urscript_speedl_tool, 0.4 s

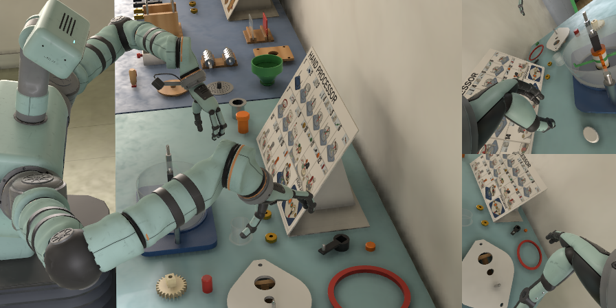R 50 852 1063, 0 100 0, 84 0 54, 81, tips 13 -31 89, 18 110 90, 3 111 91. L -92 941 1548, 0 100 0, -74 0 67, 40, tips 13 -13 105, 20 -66 106, 5 -65 106. Base. Camera 1082, -2 55 84, 100 4 0

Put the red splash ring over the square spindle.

speedl(in_tool([-0.006, 0.019, 0.020, 0.00, 0.00, 0.02]), a=5) # right
rq_move(0) # right
set_thumb([0.000, 0.013, 0.013]) # right
set_index([0.000, -0.014, 0.012]) # right
set_middle([0.000, -0.015, 0.014]) # right
speedl(in_tool([0.000, 0.001, 0.000, 0.00, 0.00, 0.00]), a=5) # left
rq_move(127) # left
set_thumb([0.000, 0.000, 0.000]) # left
set_index([0.000, 0.000, 0.000]) # left
set_middle([0.000, 0.000, 0.000]) # left
set_base([0.000, 0.000, 0.000])
